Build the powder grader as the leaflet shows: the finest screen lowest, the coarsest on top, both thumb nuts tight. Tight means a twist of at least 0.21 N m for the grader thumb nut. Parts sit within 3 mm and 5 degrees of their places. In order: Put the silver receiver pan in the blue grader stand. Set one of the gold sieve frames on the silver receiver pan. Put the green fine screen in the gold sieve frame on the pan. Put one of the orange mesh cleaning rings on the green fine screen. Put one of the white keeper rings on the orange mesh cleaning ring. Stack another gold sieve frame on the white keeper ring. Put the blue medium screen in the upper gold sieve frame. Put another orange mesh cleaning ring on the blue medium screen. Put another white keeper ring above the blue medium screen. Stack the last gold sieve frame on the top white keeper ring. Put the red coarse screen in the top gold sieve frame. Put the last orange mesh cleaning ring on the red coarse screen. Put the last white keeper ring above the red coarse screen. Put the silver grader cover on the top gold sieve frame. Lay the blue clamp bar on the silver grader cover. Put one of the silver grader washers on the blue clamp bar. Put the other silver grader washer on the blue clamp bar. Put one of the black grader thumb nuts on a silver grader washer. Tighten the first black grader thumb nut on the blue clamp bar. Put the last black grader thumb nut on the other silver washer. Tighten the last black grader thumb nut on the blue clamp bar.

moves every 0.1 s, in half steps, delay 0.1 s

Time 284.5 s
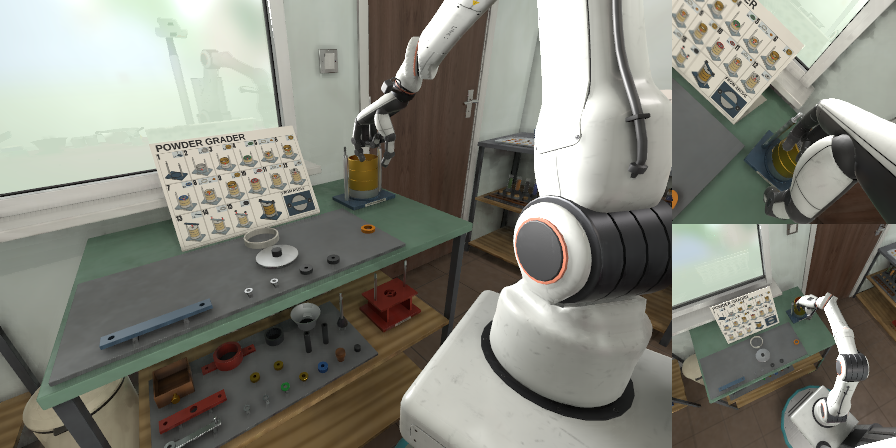C525 R523555472499600502432497574039t521524671i521608671m509562606r486557594l470555584e563462354

R487532441496498498500t501504491i501497491
R489534441t501508492i501495495
R489534443t501503494i500499497
R489536443
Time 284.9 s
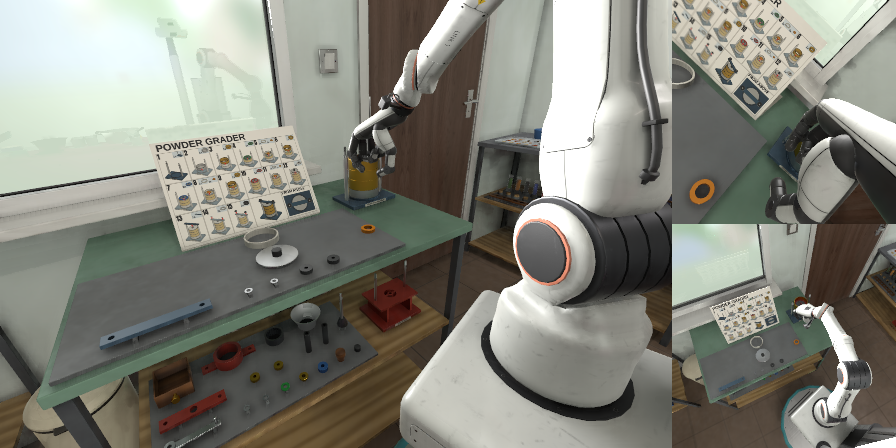C525 R520562460499600501432499573026t523533657i523599657m509562606r486557594l470555584e563460346

R488538445i500502500
R488542447t500499500
R492544451
R493546457
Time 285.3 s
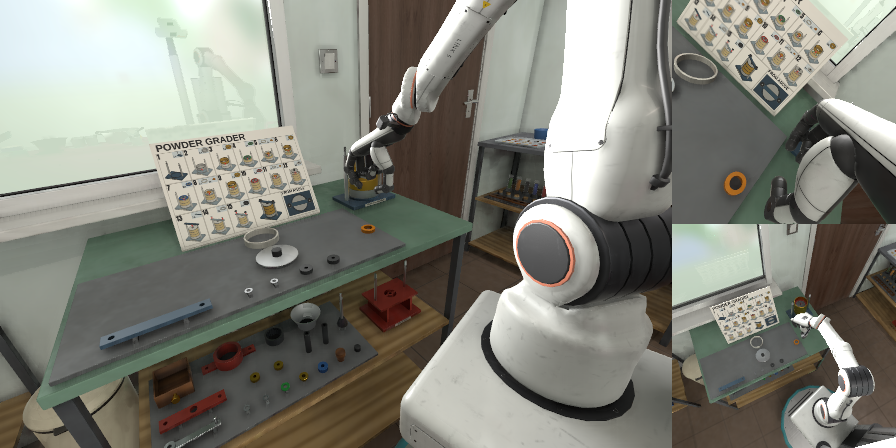C525 R518571448499600501432499573028t523532655i523601656m509562606r486557594l470555584e563458340

R493546463
R493548467498498498500
R494548469
R496544476500500500500
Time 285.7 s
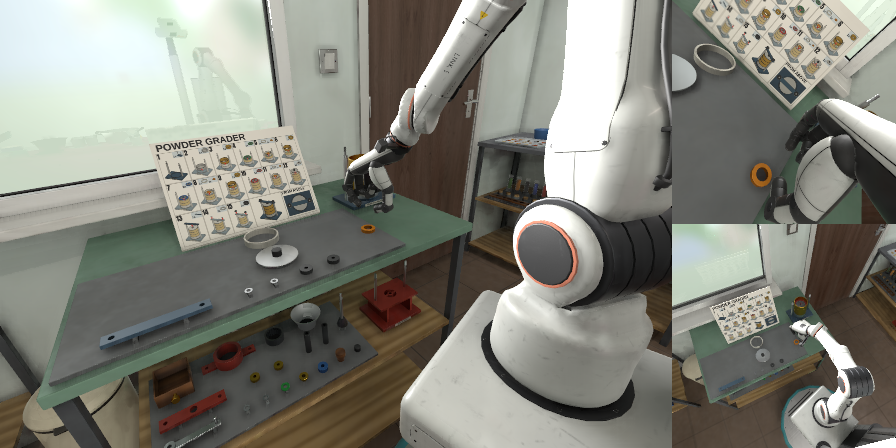C525 R516582441500600500431500573028t523532655i523601656m509562606r486557594l470555584e562458339

R497538482
R499528486
R499518490
R500508496
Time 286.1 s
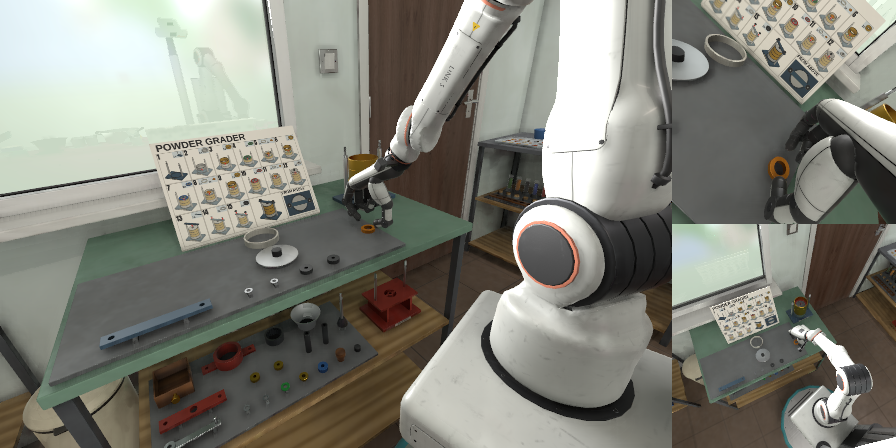C525 R515590437500600500431500573028t523532655i523601656m509562606r486557594l470555584e562458341

hold
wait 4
R502500500
hold
R500500500
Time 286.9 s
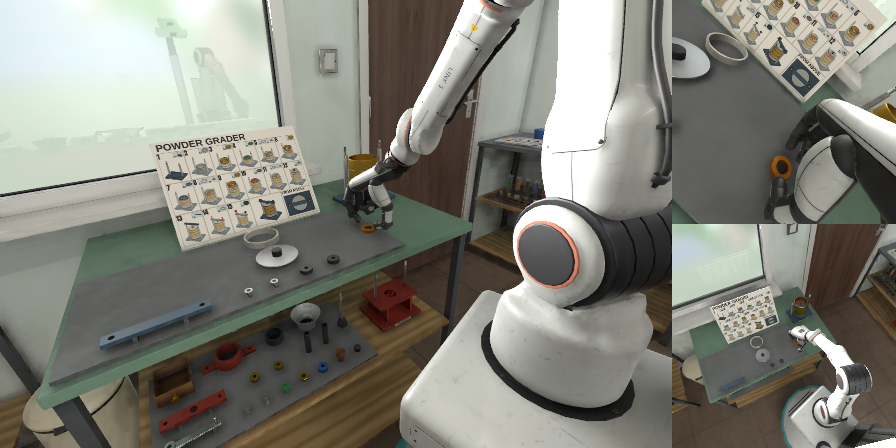C525 R515590437500600500431500573028t523532655i523601656m509562606r486557594l470555584e561459342

hold
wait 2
R500502500
R500508500
R500510500
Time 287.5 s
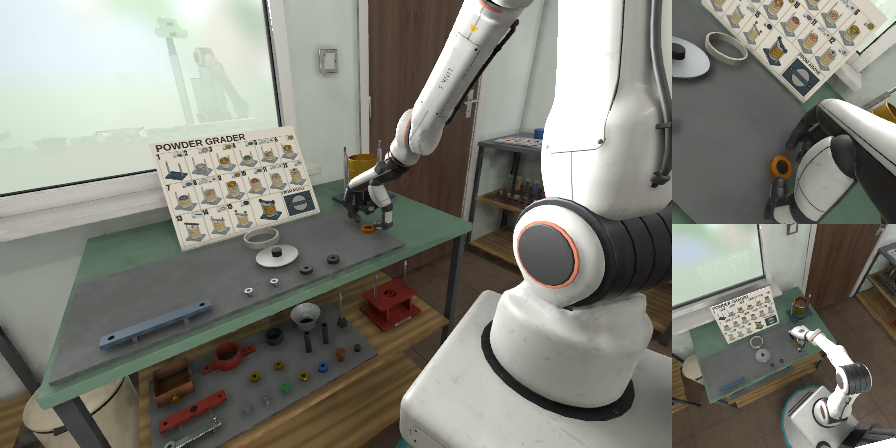C525 R515591437500600500432500573028t523532655i523601656m509562606r486557594l470555584e561459343

R500508498
R500508498
R500508500
R500506500
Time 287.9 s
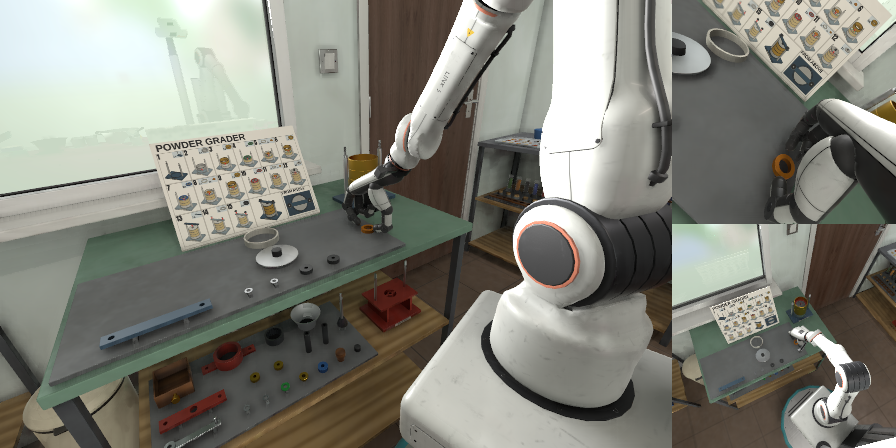C525 R515593437500600500432500573028t523532655i523601656m509562606r486557594l470555584e561459344

R500504500
R500504498
hold
R502502500
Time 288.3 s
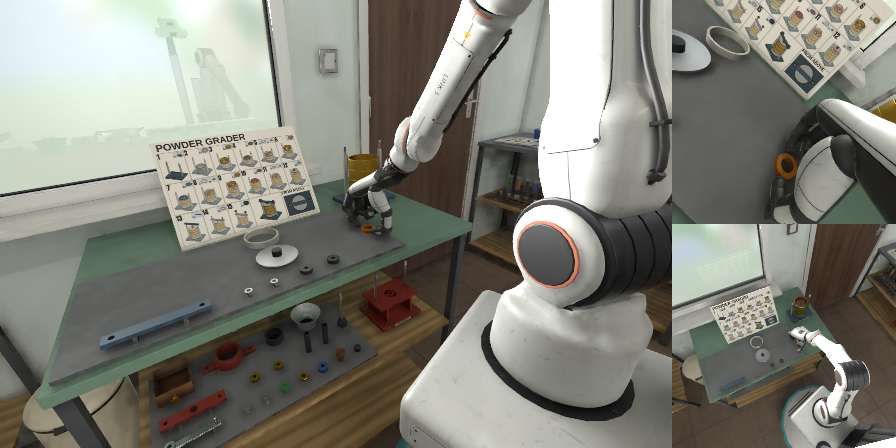C525 R515595437500600500431500573028t523532655i523601656m509562606r486557594l470555584e560459345

R502504500
R500504500
R500498498
hold
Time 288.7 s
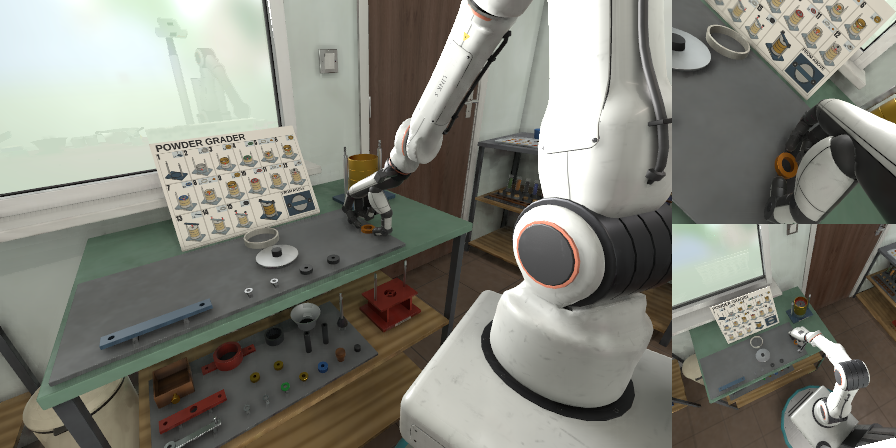C525 R515595437500600501431499573028t523532655i524601656m509562606r486557594l470555584e560460346

hold
hold
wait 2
R500494500
R500488500t501506500i500497500
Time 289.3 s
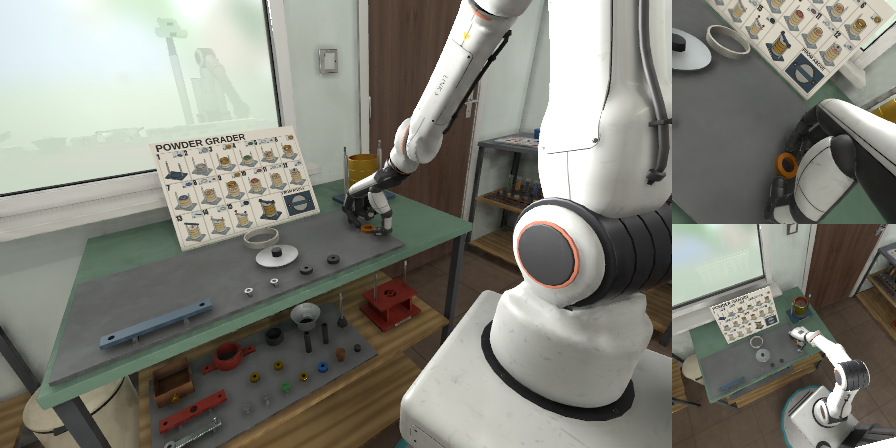C525 R515595437500600501432499573028t523532655i523601656m509562606r486557594l470555584e560460346

Rt501508500i500495500
R502496498
Ri501495500
Ri501495500
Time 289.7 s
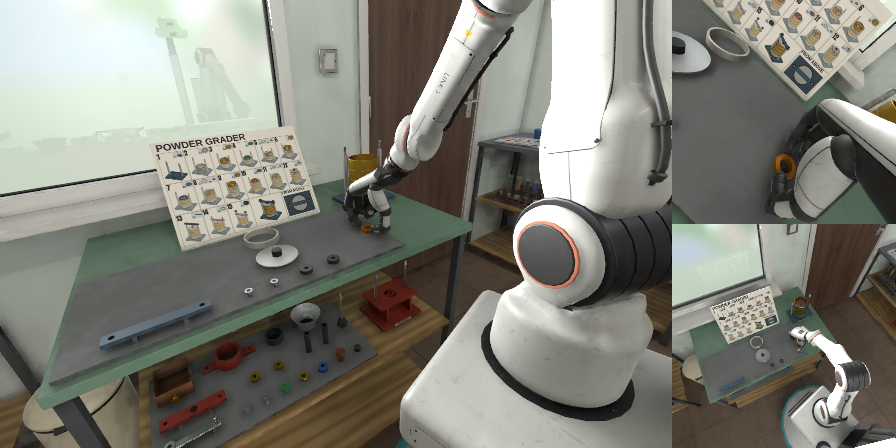C525 R515594437500600501431500573019t524539655i524597656m509562606r486557594l470555584e561459345

Rt500501500i501495500
Rt500502500i500495500
Rt500503500i500495500
Rt500500499i500499499m500500499
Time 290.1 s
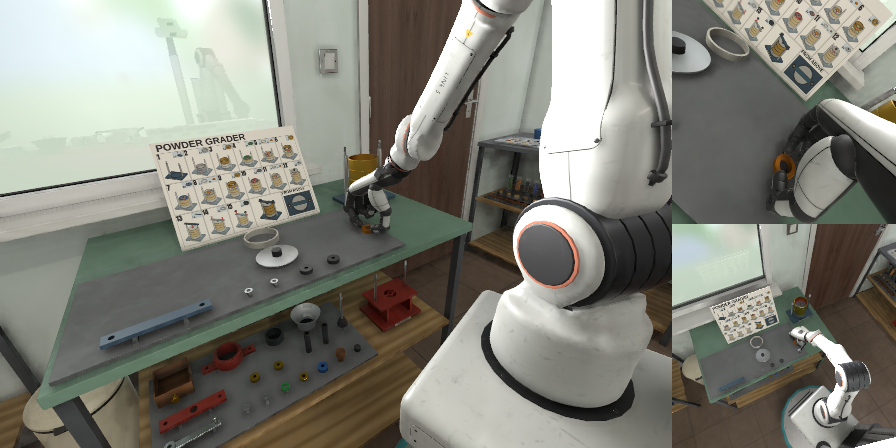C525 R515594437500600500431500573015t524540655i525592657m509562606r486557594l470555584e561459345

Rt500502498i501497498m500500497r500500498l500500498
R500498500t500504497i501495497m500499495r500500496l501500496
R500494500m500500495r500500496
R500488500t501506498i501494498m500500495r500500496l501501496
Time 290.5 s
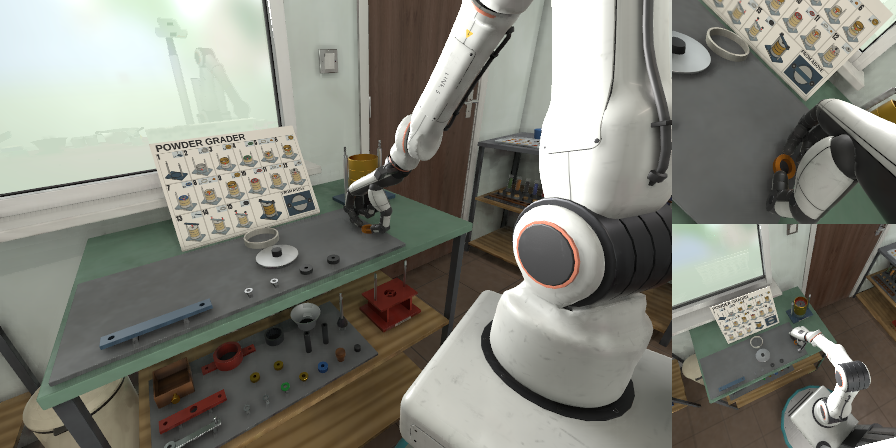C525 R515593437500600500432500573015t524540655i525591656m509562603r486557591l470555582e561459345

R500480500m500500496r500500496l501501496
R500474500m500500496r500501496
R500474498m500500496r500501496l500501497
R500478498m500500496r500501496l500501497
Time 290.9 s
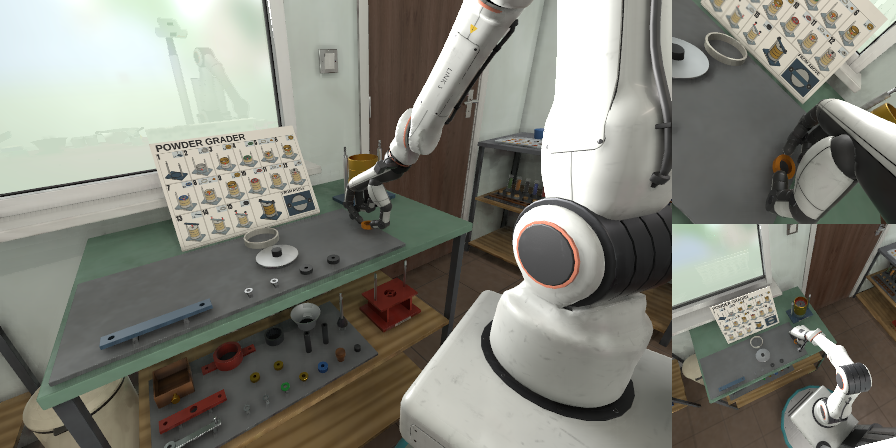C525 R515590437500600501432499573015t525540655i525591657m509562597r486557586l470556577e561459342

Rm500500496r499501496l500501497
R502496500t500506498m500501496r499501497l500501497
hold
Rm500502498r500502498l500501499
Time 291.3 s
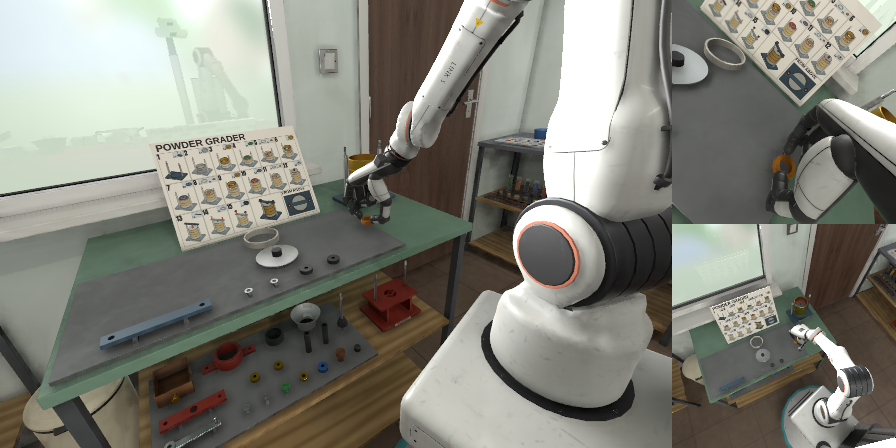C525 R515587437500600501431500573015t525540655i525591657m509562591r486558581l469558574e562458340

R500498500
R501486508
R504472520
R509458543
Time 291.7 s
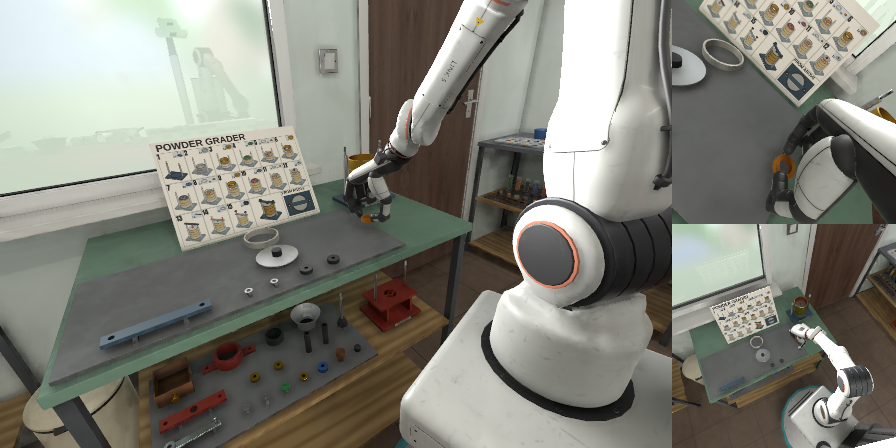C525 R515585439500600500431500573016t525540655i525591657m509564589r486560580l469559573e562458340

R513450563
R514444575
R516442578
R516440578500502500500
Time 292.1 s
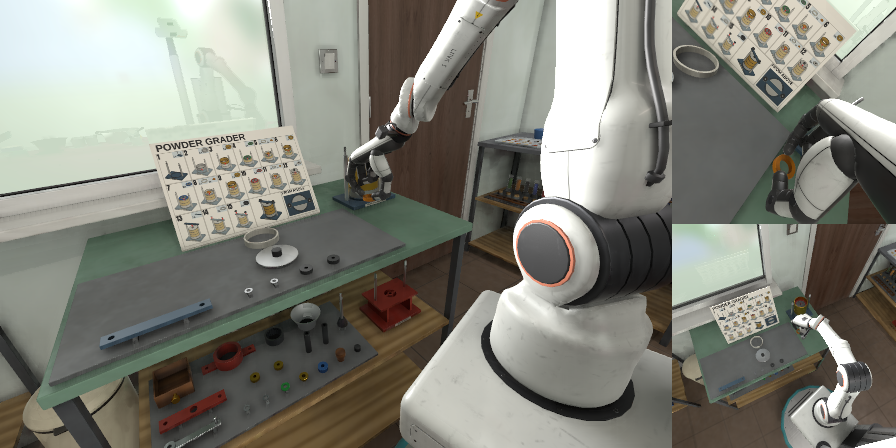C525 R518574453500600500431500573016t525540655i525591657m509564589r486560580l469559573e562459344

R516440578
R516440580
R516442580
R513442581502500502500
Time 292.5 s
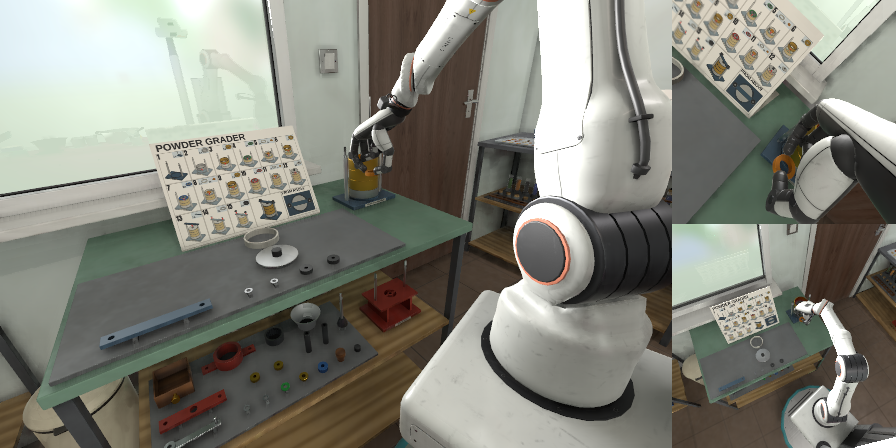C525 R522561470500600499432501573016t525540655i525591657m509564589r486560580l469559573e562462353

R511448583
R503466585
R489488583502502500500
R480510577
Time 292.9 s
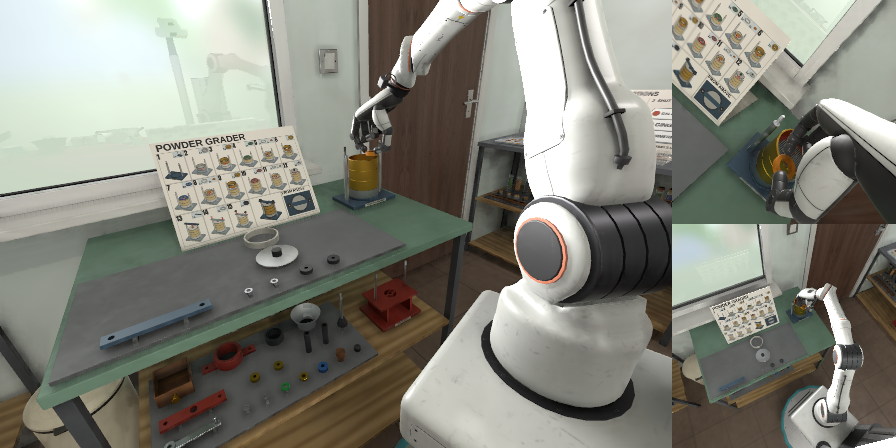C525 R523552489499600499432500573016t525540655i525591657m509564589r486560580l469559573e561468367

R474522566
R476524546
R482518527
R491508511
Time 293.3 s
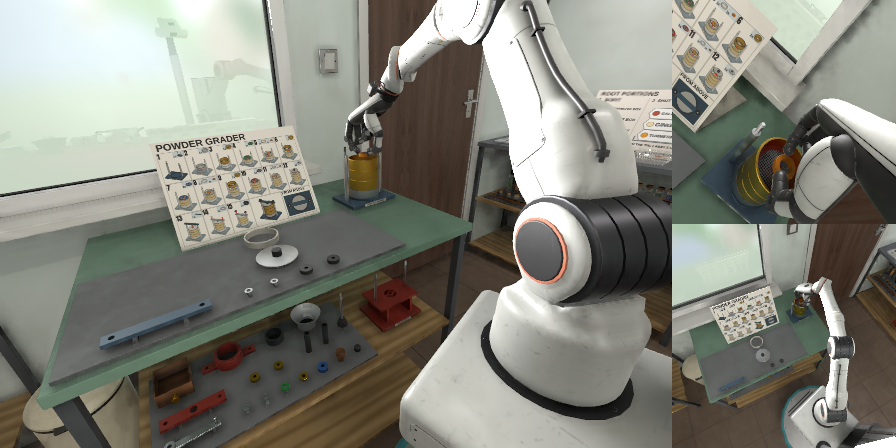C525 R519556502500600498432501574016t525540655i525591657m509564589r486560580l469559573e559478381

hold
hold
hold
R498498496502500500500
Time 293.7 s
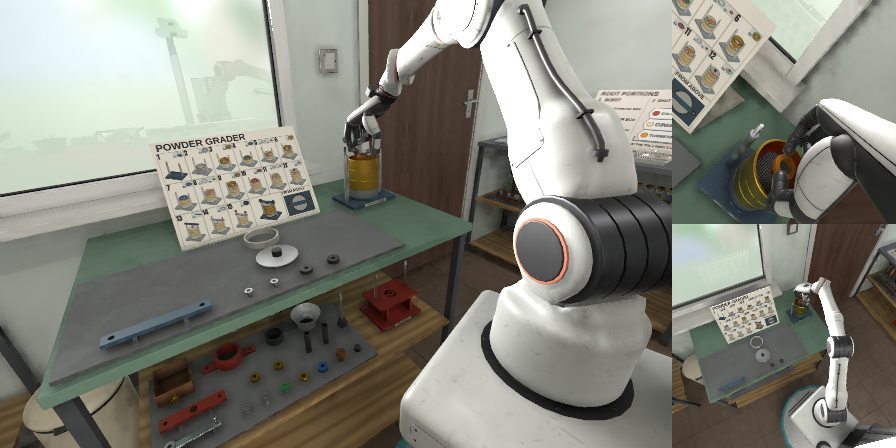C525 R518557503500600500432500574016t525540655i525591657m509564589r486560580l469559573e558479382

hold
R500500498
R500504498
R500506498
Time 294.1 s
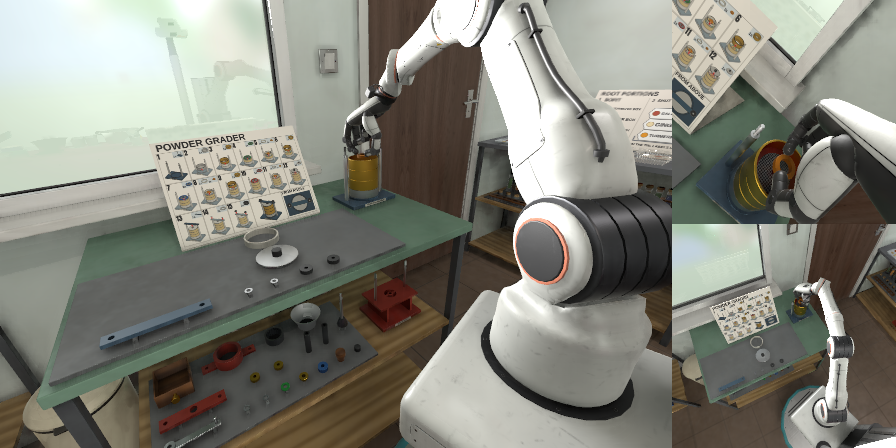C525 R518557503500600500432499574016t525540655i525591657m509564589r486560580l469559573e558479381

R500506498
R500504498
R500506498
hold
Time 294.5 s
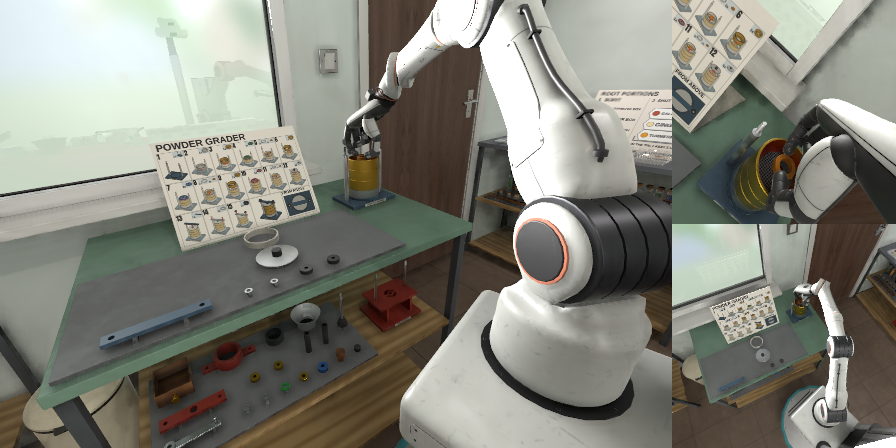C525 R518559503500600500432499574016t525540655i525591657m509564589r486560580l469559573e558479382

R500500496
R500498496500500502500
hold
hold
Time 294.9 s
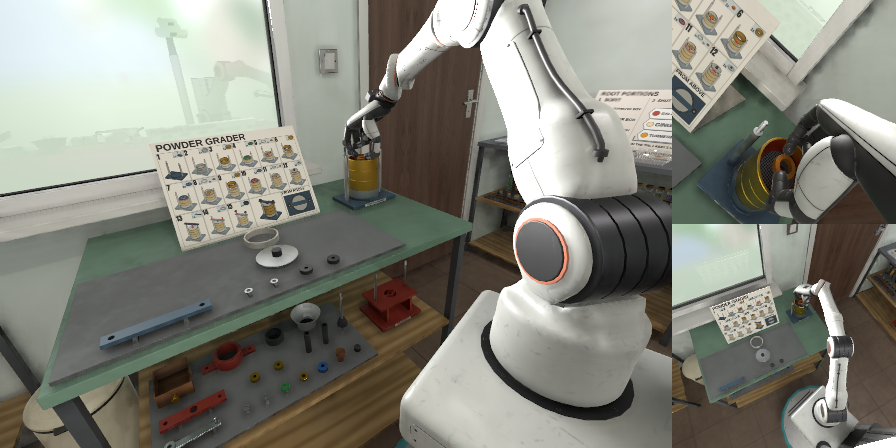C525 R518560503499600500432499574016t525540655i525591657m509564589r486560580l469559573e558479382

R500496498t500503500i500497499
Rt501500500i500499500
Rt500499500i500501500
Rt500498500i500502500
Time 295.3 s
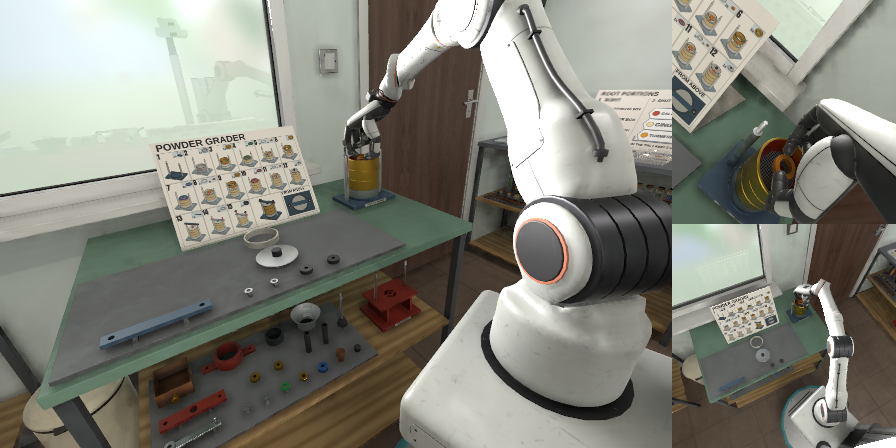C525 R518560503499600500432499574016t525539655i525591657m509564589r486560580l469559573e558479382

Rt499497500i500504500m500500501r500500501l500500501
Rt499499500m500499507r500497504l501498505
Ri499502500m500497510r500498508l500498504
Rm500498511r500499506l501498508
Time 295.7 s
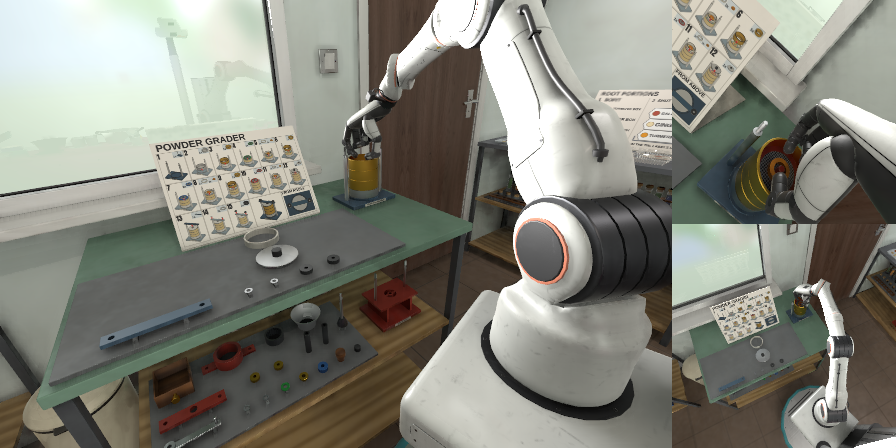C525 R518560503499600500432499574020t524537655i525594657m509563594r486558583l469557576e558479382

Rt500501500m500500508r500500504
R502496498m500501505r500500503l501499506
R502488498m500500503r500500503
R500474498r500500503
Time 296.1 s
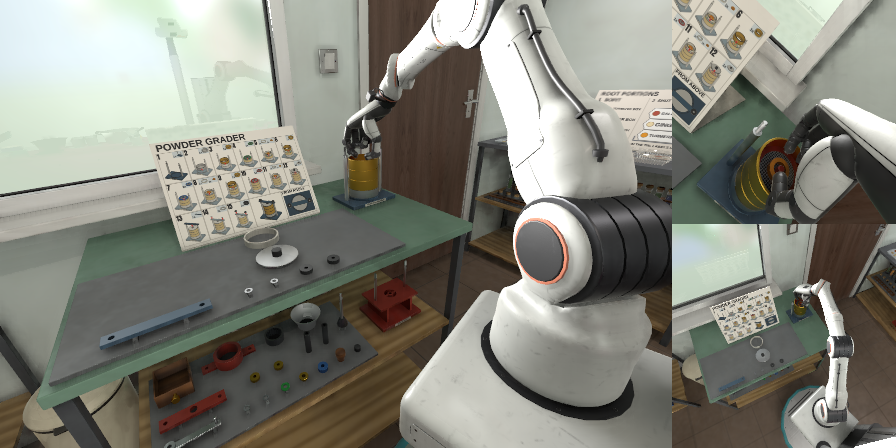C525 R518559503499600500432499574019t524538655i524595657m509562604r486558590l470556583e558479382

R500466498r500500503
R500466496
R500478496r500500502
R500488498
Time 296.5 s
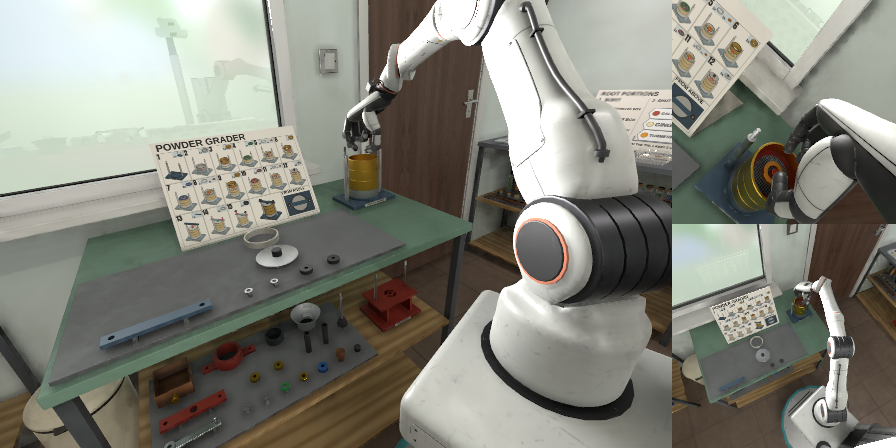C525 R518553503499600500433499574018t524538655i524595657m509561605r486558593l470556584e558478381

hold
R500498498
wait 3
R500498496
hold
R500496496
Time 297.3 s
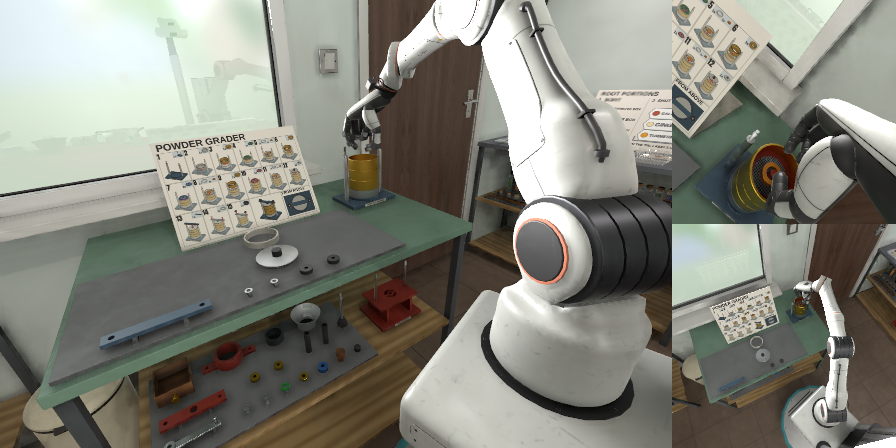C525 R518553503499600500432499574018t524538655i524595657m509561605r486557594l470556584e558478381

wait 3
Rt500496505i500504506m499500506
Rt500482517i499521518m499502527
Rt501463521i501539520m497531558
Rt501457514i509540512m500577562
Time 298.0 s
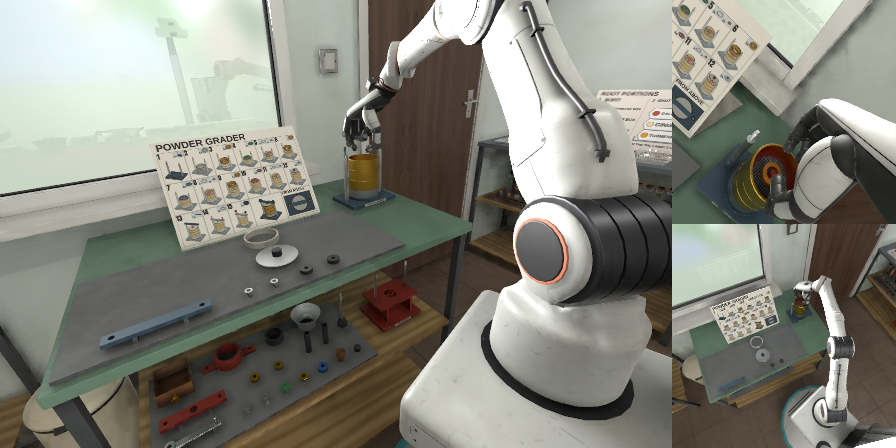C525 R518552503499600500432499574029t524532663i523604667m508560616r486557594l470556584e558478381

Rt498468503i510527502m501573539
Rt497485498m503549511
Rt497493498i503505499m502521500
hold
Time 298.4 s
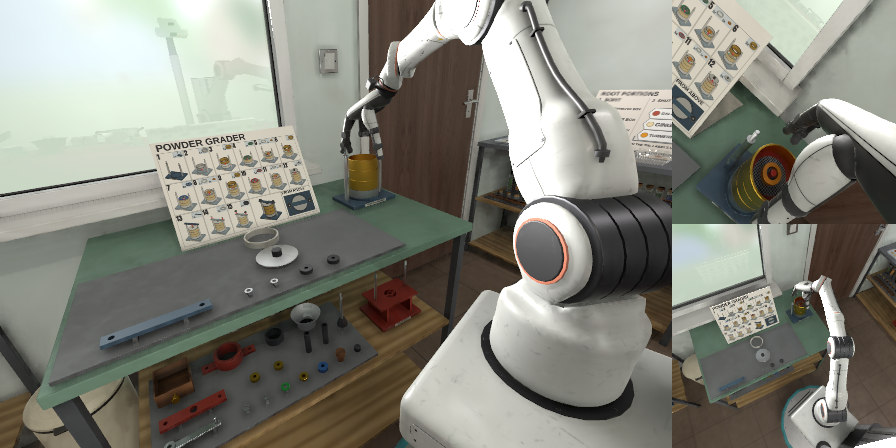C525 R518552503499600500432499574134t523487676i533646678m508639679r486557594l470556584e558478381

hold
hold
R493488491500498500500t500503501i500494501m500497500
R484478481500496500500t500508502i500488501m500492500
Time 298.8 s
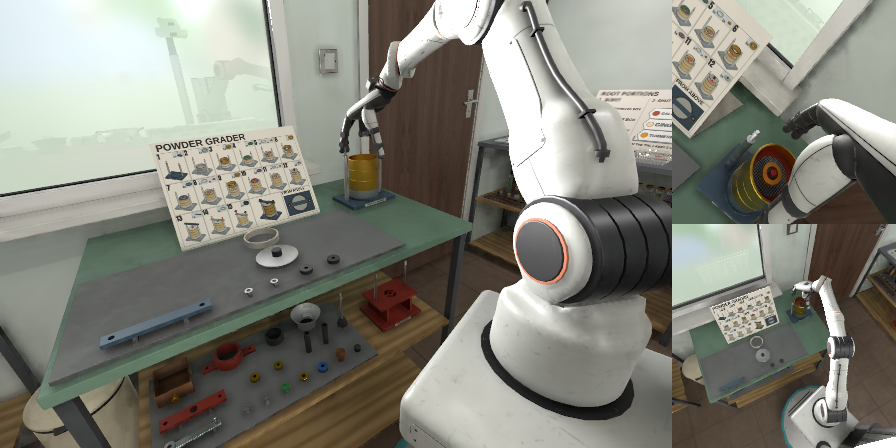C525 R518552503499600500432499574136t521484675i534649677m509649678r486557594l470556584e558478381

R461484459500494498500t500511502i500485501m500488500
R441498439500490498500t500511501i500488500m500488500
R428506430500488500500t500510500i500495500m500488500
R426506426500488500500t500508499i500497500m500495500
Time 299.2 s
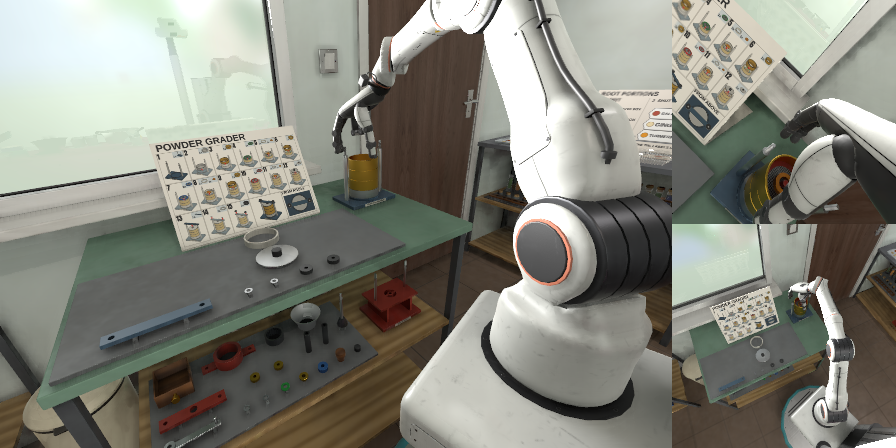C525 R510550495499600500429500570117t521496677i534632678m509637678r486557594l470556584e556474376

R426506424500488500500t500502499m500496500
R426506426498486500500i500499500m500499500
R426506426498486500500t500503500i500497500m500496500r500500499l500500499
R428504426500488500500t500502500i500499500m500499500r500499500l500500501
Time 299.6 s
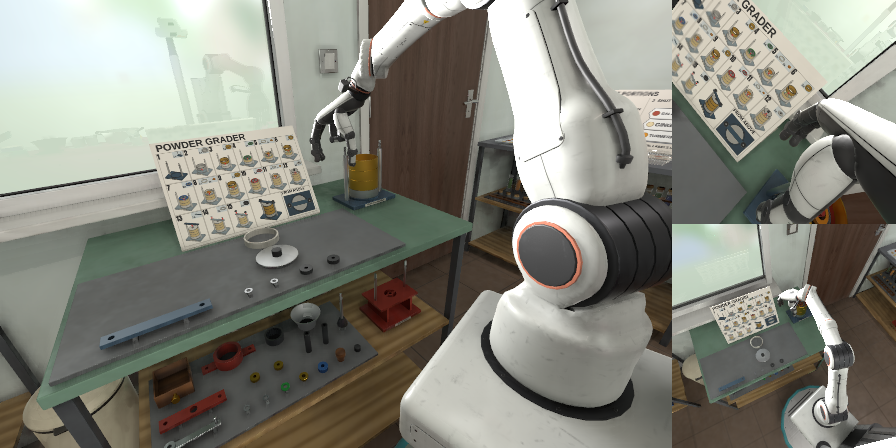C525 R493552479500600500422500563106t522502676i534629678m509630678r486557594l470556584e553469366

R426504424500488502500i500501500l500500501
R426506426498488502500m500501500r500500501
R426508426498486500500i500501500
R428508428500486500500
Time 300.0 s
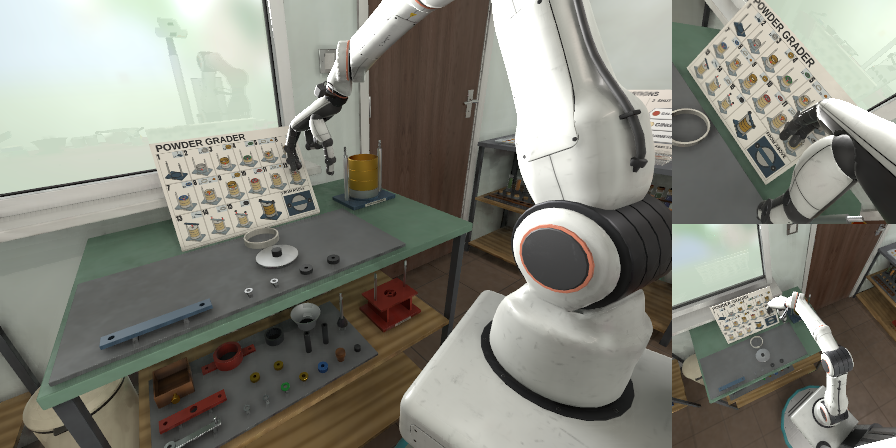C525 R476554463500600500417500556104t522504676i534629678m509629678r486557594l469555585e549466359

R428512426500488502500
R428520428498490502500
R433534432498490500500
R439546437500490500500
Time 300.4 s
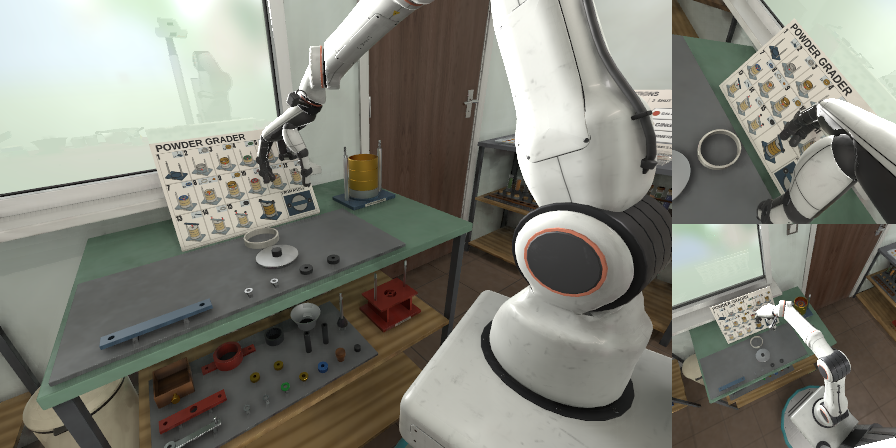C525 R460557448500600500412500548104t522504676i534629678m509629678r486557594l469556585e546465354

R450554446500492502500
R458560454
R467566465500498502500
R474566470500498502500
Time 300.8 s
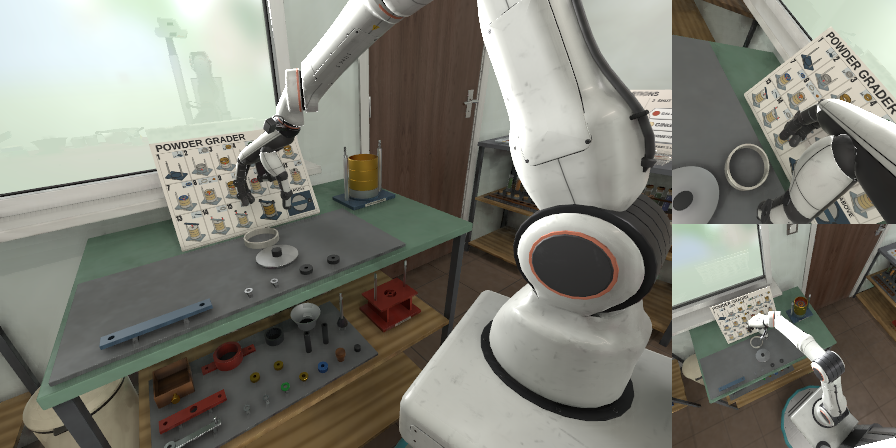C525 R448569436501600500410501543104t522504676i534629678m509629678r486557594l469556585e541466354

R484554479
R491536489
R496518496
hold
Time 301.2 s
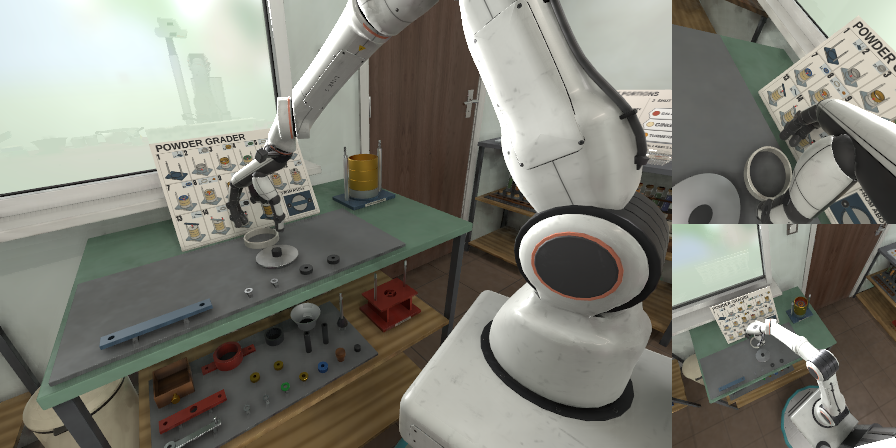C525 R443581431501600500409500542104t522504676i534629678m509629678r486557594l469556585e536468356

hold
hold
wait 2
R502498500
R504498502
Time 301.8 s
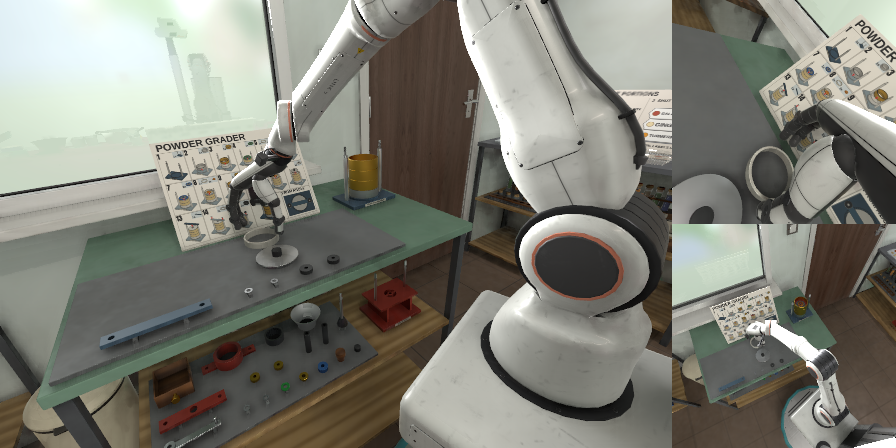C525 R443582431500600500409500542104t522504676i534629678m509629678r486557594l469556585e536468356

hold
hold
hold
R500512498
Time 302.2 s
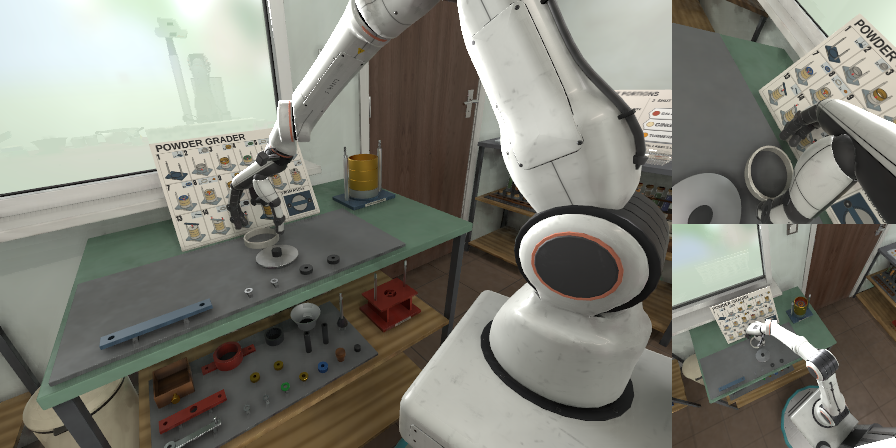C525 R443582431500600500409500542104t522504676i534629678m509629678r486557594l469556585e536468356

R500522498
R502528498
R502522498
R502512498
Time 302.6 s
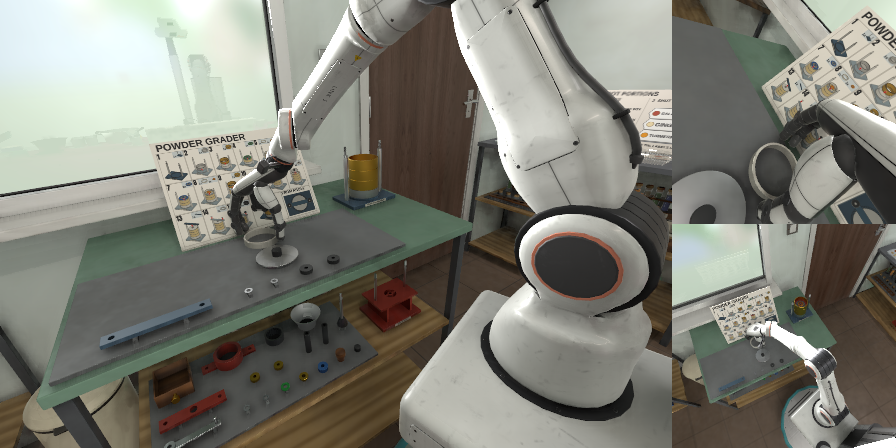C525 R443587431500600500409500542104t522504676i534629678m509629678r486557594l469556585e535470357

hold
hold
Rt500504500i500498500m500497500
Rt500509500i500492500m500492500
Rt500513500i500488500m500488500
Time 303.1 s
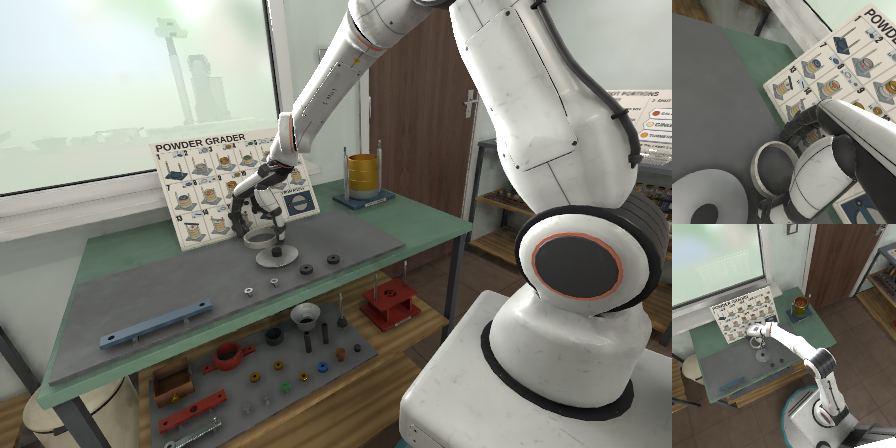C525 R443588431500600500409500542100t522506676i534628678m509627678r486557594l469556585e534470358

Rt500505500i500489500m500490500
Rt500499500i500495500m500500499
Rt500504500i500501500m500499499r500500499l501500499
Rt500513500i500499500m500497500r500500496l501500497
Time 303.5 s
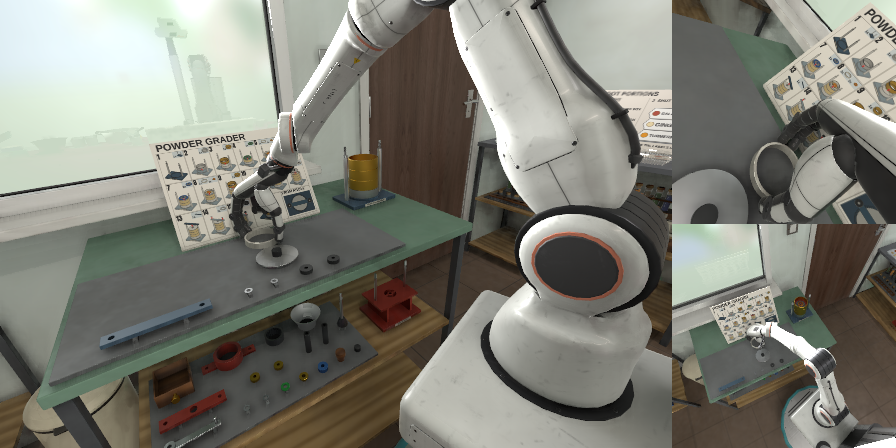C525 R443588431500600500409500542088t522510676i534618678m509620678r486557594l469556585e534470358

Rt500518500i499496500m500493500l501501496
R502496500i499493499m500492499r500500496l501501496
R502482500t501515499i499492499m500490498r500500496l501501496
R502468500i499492500r500500496
